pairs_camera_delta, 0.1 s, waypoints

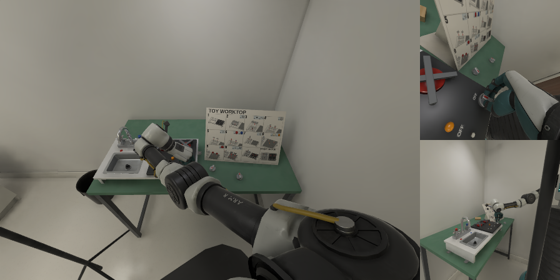R -117 110 793, -1 72 70, 100 4 -3, 7, tips 15 34 124, 24 56 125, 6 56 125, -10 42 56, -22 42 51. Base. Head -30 44. Camera 1552, 0 -72 -70

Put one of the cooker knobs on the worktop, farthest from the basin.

position x=+0 y=+6 z=+4 rotation rx=-0.3 ry=-0.1 rz=+0.0 grip=-7 thumb thumb_x=+1 thumb_y=+11 thumb_z=-3 index index_x=-1 index_y=-5 index_z=-2 middle middle_x=+0 middle_y=-4 middle_z=-2 ring ring_x=+0 ring_y=-1 ring_z=+1 little little_x=+1 little_y=-1 little_z=+0 | base forward=+0 left=+0 turn_left=-0.1 | head pan=+0.1 tilt=+0.0
